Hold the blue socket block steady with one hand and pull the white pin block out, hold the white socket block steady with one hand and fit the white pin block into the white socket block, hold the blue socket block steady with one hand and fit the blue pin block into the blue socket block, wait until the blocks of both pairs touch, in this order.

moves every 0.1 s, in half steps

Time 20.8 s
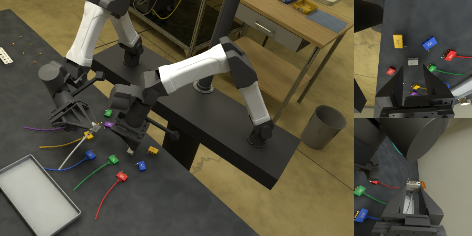C545 R477675389554520418454425452031 L509708411481598510472504404050

L494502508500510500500
hold
hold
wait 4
L497514500502502501500
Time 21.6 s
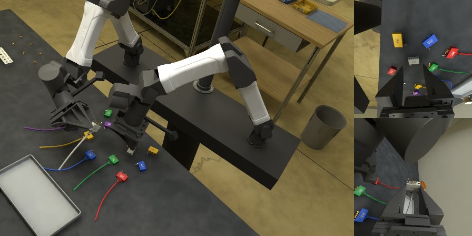C545 R477675389554520418454425452031 L509708411481598511469504405050

L496528499
L496536499
L496538499
L496534499
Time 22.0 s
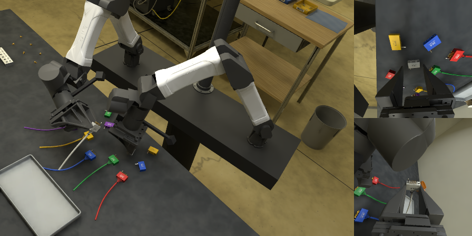C545 R477675389554520418454425452031 L508714411480597511468504405050

L497530500
L499522502
L500516500
hold
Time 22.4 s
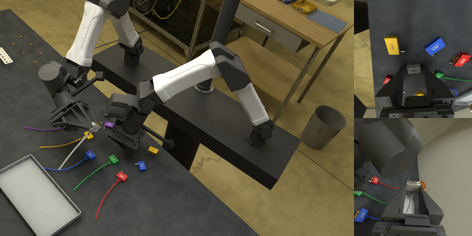C545 R477675389554520418454425452031 L508718411480597511468504405050

hold
L500504500500502500460
L500504500500502500460
L498504499500502500460
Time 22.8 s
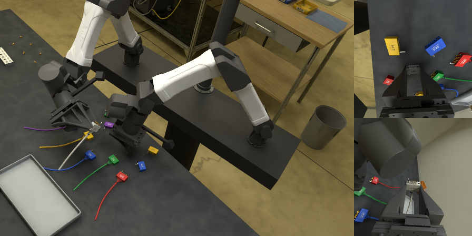C545 R477675389554520418454425452031 L508718411481597511468505405031

L498504499499500502490
L498502499500500500490
L498486499504496501490
L500464500510492500500
L501442498517484498500
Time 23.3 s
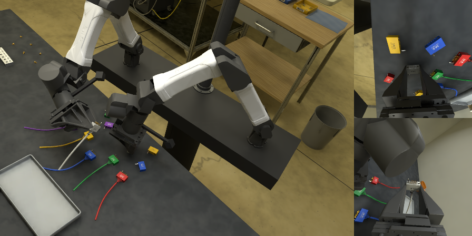C545 R477675389554520418454425452031 L508715411480597514470507405031

L500430497522478497500
L501436496528474497500
L504450495532472497500
L503460492532472497500
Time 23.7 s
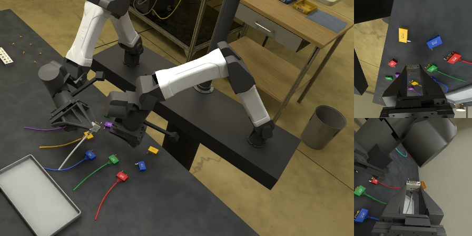C545 R477675389554520418454425452031 L508704410479594527485524404031

R499500502 L500464490531472499500
L499466489531472499500
L500468490532472497500
L500468490532472497500
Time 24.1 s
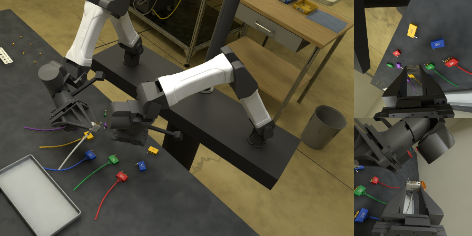C545 R476675389554520418454425452031 L508698408474587541503543410031

L500468490531472496500
L500468490531472496500
L499466489532472497500
L499466489532472497500
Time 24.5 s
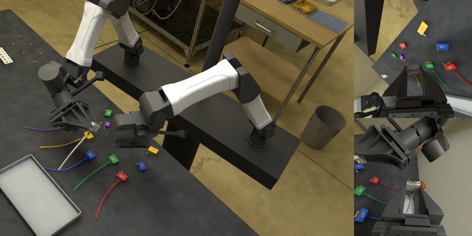C545 R476675389554520418454425452031 L508692406467578553519560423031

L500468487532472497500
L500468487532472497500
L500470487532472497500
L500468487532472497500
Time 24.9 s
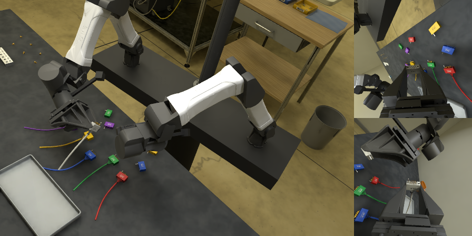C545 R476675389554520418454425452031 L508686404458567561533574441031

L501466488532474497500
L501466488532474497500
L500466487532472497500
L500468484532472497500
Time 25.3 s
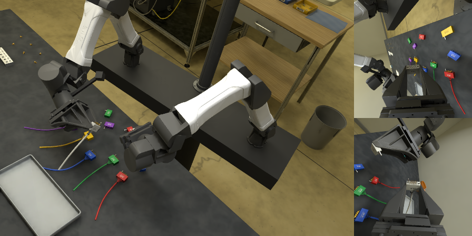C545 R476675389554520418454425452031 L509680402448555566543583465031

L500468484532474497500
L501468486532474497500
L501468486532474497500
L501468486532474497500
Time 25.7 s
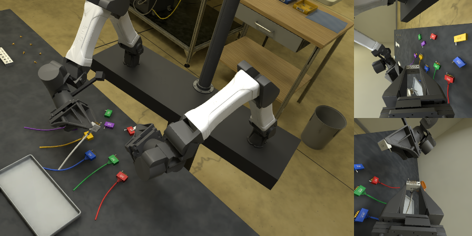C545 R476675389554520418454425452031 L509675399438542566549587491031

L501468483532474497500
L501468483531474496500
R503500500 L502470484531474496500
R518500499500496500500 L502472484531474496500
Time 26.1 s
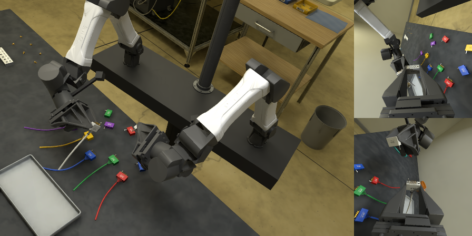C545 R477675389554520418454425452031 L509669396428531562550585517031

R534498499500492500500 L501474486531476496500
R555498498500488500500 L496478492528478497500
R566498496499484502500 L490482500525480497500
R565500495499484502500 L481488508521482496500
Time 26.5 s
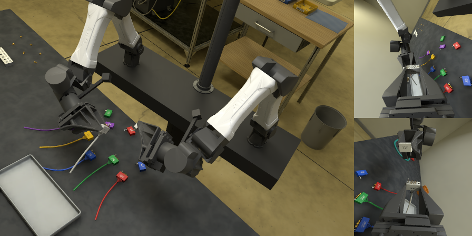C545 R486675388559520422458425449031 L508665394419522555548578539031

R556498496498486499500 L473492515518484496500
R541500496 L470498519515488497500
R528500497500494500500 L470500519511490499500
R517500498 L474502517508494499500
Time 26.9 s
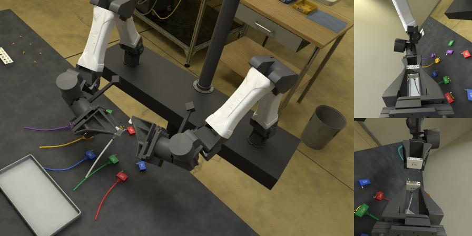C545 R494675388565519426461425446031 L503665397415518550546573551031

L479502514506496499500
hold
hold
hold
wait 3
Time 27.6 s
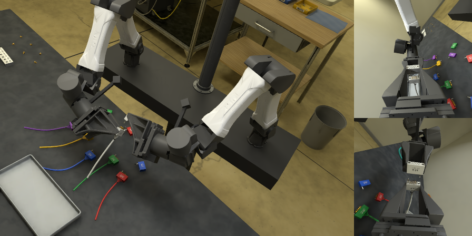C545 R495675388565519427461425446031 L500665399414517549545572554031

R503494505
R508488509500502497500
R510486510
R508490506500500497500
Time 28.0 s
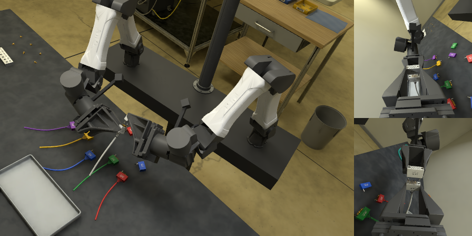C545 R496674389565519426460426446031 L500665399414517549545572554031

R505494504
hold
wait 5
R504494501498500499500
R506490502
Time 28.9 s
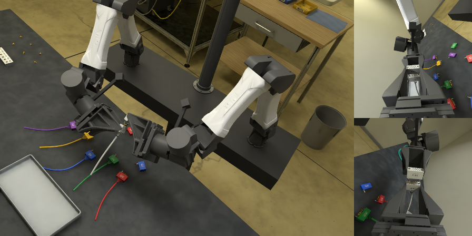C545 R497673389565518426460426446031 L500665399414517549545572554031

hold
R503494502
hold
R503494505 L497502500501498498500
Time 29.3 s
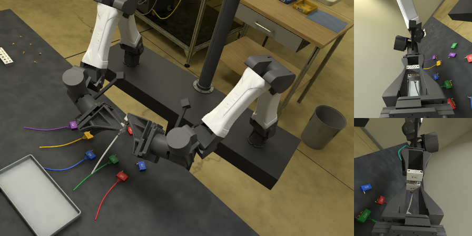C545 R497673390565518426460426446031 L500665399414517549545572554031

R507490508498498499500 L495506496500496497500
R511484511496494499500 L495510491498492496500
R515480514494490498500 L490514487498490493500
R518476519491486498500 L488518483499486492500
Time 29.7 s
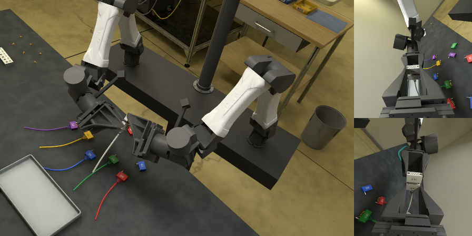C545 R498672391565518426460426446031 L500665398414518548545571554031

L488518483
hold
R518480516492486497500
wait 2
R526468528487478497500 L484532472498478486500
R536456541481468495500 L478544460498470480500
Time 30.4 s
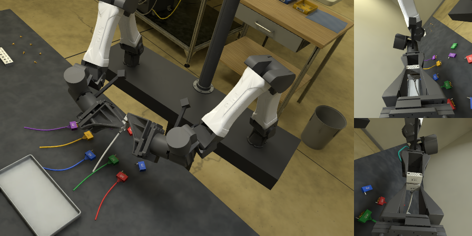C545 R498671391566517427460426447031 L500665398414518547545571555031

R547444557475456493500 L472560445495460473500
R556434572468444493500 L469574430493450467500
R562426586464434494500 L467588416492440461500
R565422599458426495500 L467598406492434455500
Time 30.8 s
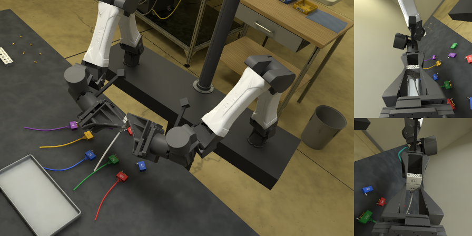C545 R499670392568515428460426446031 L499666398413519545545571555031

R567420603458426498500 L468602401490432454500
R569418607458426498500 L468606399491432453500
R569418607458428498500
R568420601458430498500
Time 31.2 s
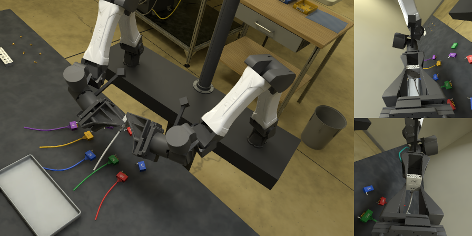C545 R499669393567516428460425447031 L499666397413520545544570555031

R565428592462434496500 L470594408492438458500
R560436580465440496500 L473584418494446462500
R554440568471446495500 L474572429495452468500
R547446557474454495500 L476562440497458472500
R540454546478462496500 L477552452497466478500
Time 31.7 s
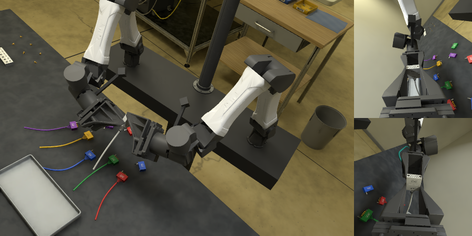C545 R499670392566517427460426446031 L499666398413519546544571555031

R533464536481470495500 L482540461498474480500
R527472527485478496500 L485528470498480486500
R520480516490486497500 L491518483499488492500
R508494503497496500500 L500502497501498498500
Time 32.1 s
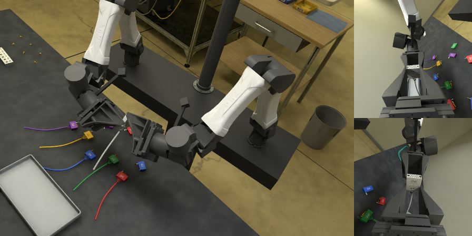C545 R498671392565518426459426446031 L500665398414518547545571554031

R498504493502504501500 L507492508502506504500
R499502494 L503494505
R504496498498500499500 L500500497500500500500
R504494501
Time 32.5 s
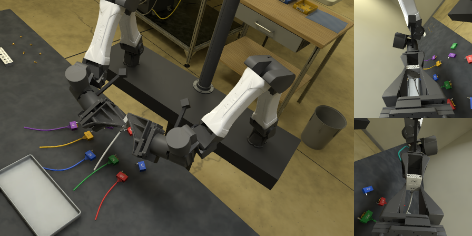C545 R498671392565518426459427446031 L500665399414517549545571554031

R504494501497498500500
hold
L498500499
R503494500497498500519
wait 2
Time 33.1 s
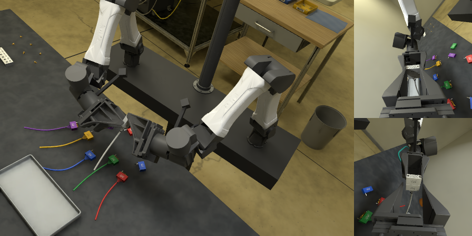C545 R499671392565518426459426446050 L500665399414517549545571554031

hold
R500498503
R489498511
R473498522 L501500498
R454500533502498504500 L512498491496502502500
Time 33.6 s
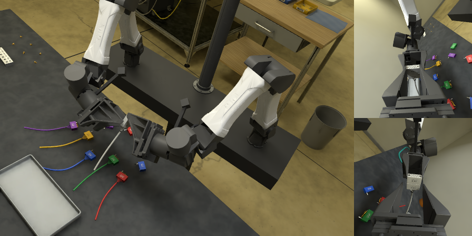C545 R496671394565518426459426446050 L500665399414517549545571554031

R443506537507498511500 L524498483493508502500
R450512532509496517500 L530502481486514505500
R462516523511494521500 L530504488479518507500
R470518515512492524500 L521508499475522509500
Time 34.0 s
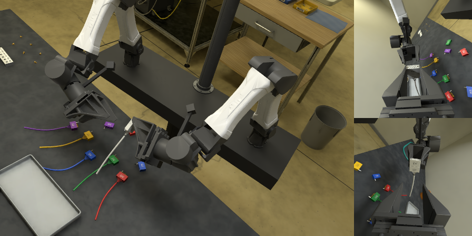C545 R487673399564528429468425442050 L505666396418520553547576544031

R475518513513492525500 L511510506474526507500
R473518512513490528500 L504514511472526506500
R470520512515490532500 L503516512471526508500
R469522511516488535500 L502518514471526508500
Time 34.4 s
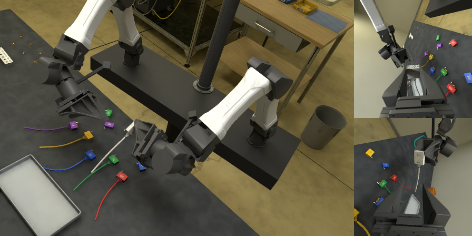C545 R482676401562546436485427434050 L506668397426527562550584522031

R466522511517488536500 L502518514470528509500
R466522511517488536500 L502518514468528508500
R466522511517490536500 L502520514468528508500
R466524511517490536500 L500520513469528507500
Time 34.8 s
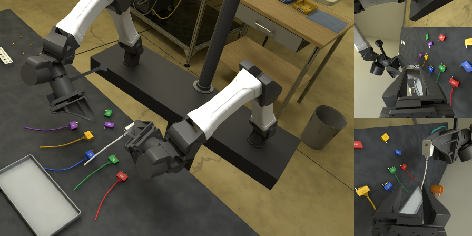C545 R476680403553566447507434426050 L507672400436537568547588495031

R464524510517490536500 L502522514469528507500
R463522512517488536500 L502522514469528507500
R463520512517488536500 L502522514469528507500
R463520512516488538500 L502522514469528507500
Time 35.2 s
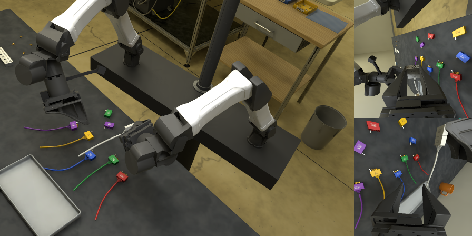C545 R469684405539582458527446420050 L507676402447549569540586469031

R463520512516488538500 L503522515469528507500
R463522509517490536500 L505522514469528507500
R463522509517490536500 L503524512469530507500
R463522509517490536500 L503524512469530507500
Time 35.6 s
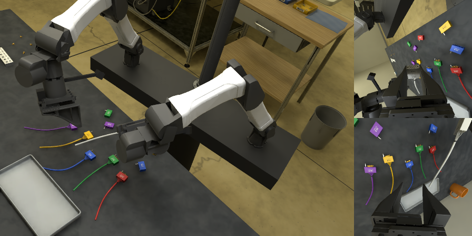C545 R462688407520593470544464418050 L507681405458561567529579446031

R461520508517488536500 L501524511469528507500
R462520506516488538500 L501524511468528505500
R464518507516488535500 L501524511468528505500
R465516506515490532500 L501524511468530505500
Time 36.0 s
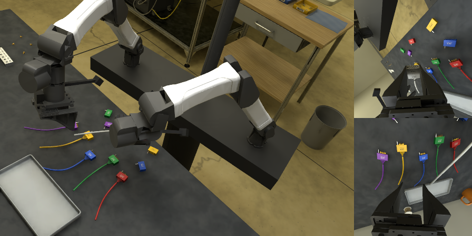C545 R455692409499598481556485419050 L508685407467573560514567427031

R469514504512492530500 L501524511471530505500
R475510503510494526500 L501522511469530507500
R479510501508494519500 L503522510469528507500
R484508500507496513500 L501522508469528507500
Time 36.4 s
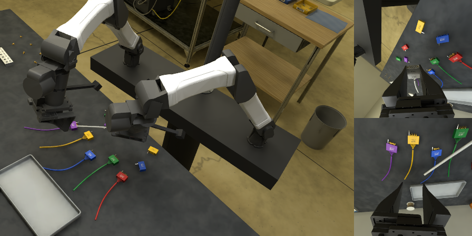C545 R450694409483598488561501421050 L508690409475583550496551414031

R490506500504496508500 L501522508468530505500
R494502501501498506500 L501522508468530505500
L501522508468528505500
L501522508469528507500
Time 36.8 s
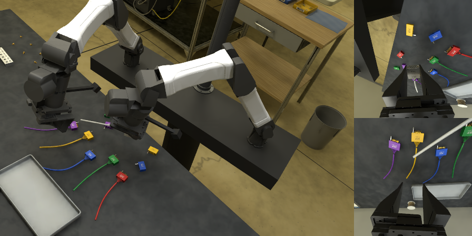C545 R449694410479597489562505421050 L508694410480591536478532408031

L499522507469530507500
L498526509471530505500
L498532509471528505500
L498552506476522504500
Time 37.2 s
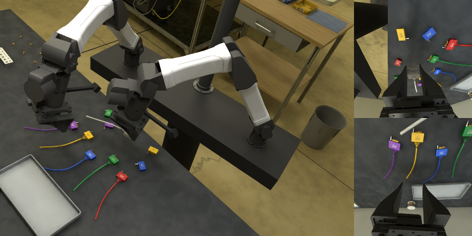C545 R449695410479597490562505421050 L508699412482596521460513409031

L498568503482516504500
L498572503489510501500
L497566500494506501500
L498556499
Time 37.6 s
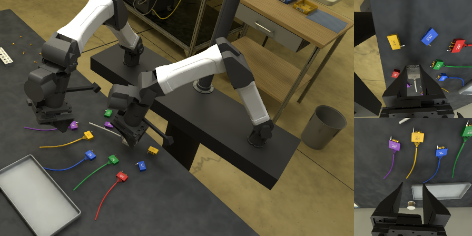C545 R449695410479597490562505421050 L508712413482597515452504412031

L501546498499502502500
L501534498
L502522497
L500512500
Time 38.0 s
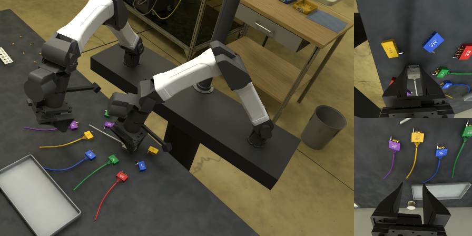C545 R449695410479597490562505421050 L508718412481597514452504412031

hold
hold
L500510497498500499511
hold
hold
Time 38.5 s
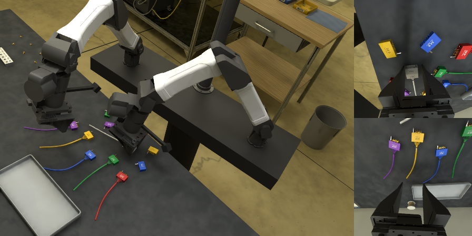C545 R449695410479597489562505421050 L507718412481597513452502412042

L505510504
L505500504501498498508
L505482504501494498500
L509460507505486497500
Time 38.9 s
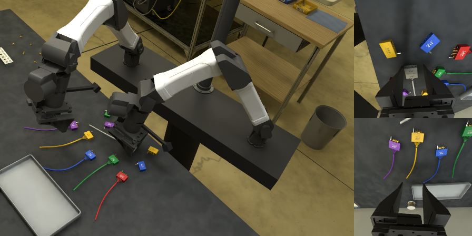C545 R449695410479597489562505421050 L508716411481598512454502411050

L507438501504476498500
L506442492503470500500
L511462483501464498500
L516480477500462500500
